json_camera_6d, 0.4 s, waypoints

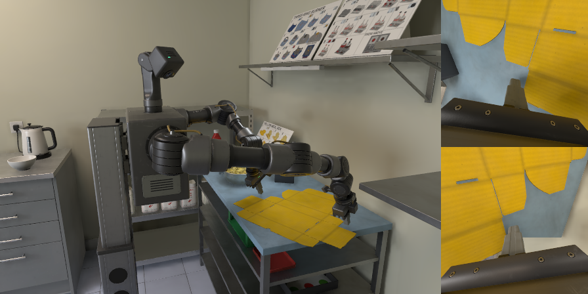R 513 301 1200, 31 80 51, 65 -57 51, 0. L 204 226 1511, 32 80 51, -64 57 -50, 0. Base. Camera 1479, -1 -97 -25
{"right": {"position": [0.513, 0.301, 1.200], "rotation": [-0.697, -0.173, 0.696, 0.646, -0.571, 0.506], "gripper": 0.000}, "left": {"position": [0.204, 0.226, 1.511], "rotation": [0.696, 0.169, -0.698, -0.645, 0.574, -0.505], "gripper": 0.000}, "base": [0.000, 0.000, 0.000]}

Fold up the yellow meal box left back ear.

{"right": {"position": [0.514, 0.320, 1.204], "rotation": [-0.697, -0.171, 0.696, 0.646, -0.573, 0.505], "gripper": 0.000}, "left": {"position": [0.205, 0.244, 1.515], "rotation": [0.696, 0.167, -0.699, -0.645, 0.575, -0.504], "gripper": 0.000}, "base": [0.000, 0.000, 0.000]}
